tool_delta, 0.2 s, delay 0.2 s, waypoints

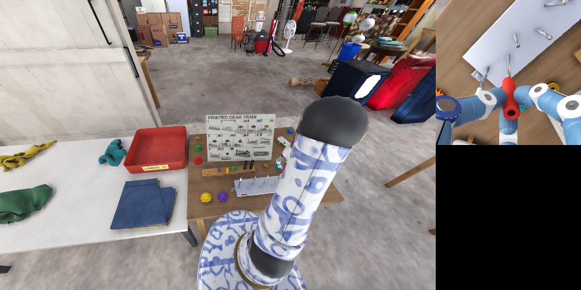R 339 612 415, 0 100 1, -39 -1 92, 10, tips 0 -11 146, 12 8 146, -12 7 146. Base. Camera 779, 0 73 68, 100 0 0

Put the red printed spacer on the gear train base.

R500498505496502500490t500507496i489495495m510495494 B500500501
